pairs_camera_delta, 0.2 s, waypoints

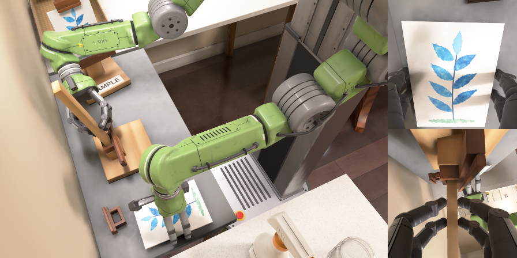R -249 -2 820, 47 87 -14, 89 -46 7, 15, tips 18 -15 145, 18 16 146, -18 15 145, -18 -16 145. L -59 214 821, -1 56 83, -37 -77 52, 126, tips 19 70 146, 18 -72 146, -18 -72 146, -18 70 146. Base. Camera 815, 0 -56 -83

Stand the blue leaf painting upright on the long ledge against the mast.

R: position x=-7 y=-14 z=+2 rotation rx=+0.0 ry=+0.5 rz=-0.3 grip=+21 thumb thumb_x=+0 thumb_y=-14 thumb_z=+0 index index_x=+0 index_y=+14 index_z=+0 middle middle_x=+0 middle_y=+13 middle_z=+0 ring ring_x=+0 ring_y=-14 ring_z=+0 | L: position x=+0 y=+0 z=+0 grip=-19 thumb thumb_x=+0 thumb_y=-22 thumb_z=+5 index index_x=+0 index_y=+50 index_z=+4 middle middle_x=+0 middle_y=+49 middle_z=+4 ring ring_x=+0 ring_y=-48 ring_z=+4 | base forward=+0 left=+0 turn_left=+0.0
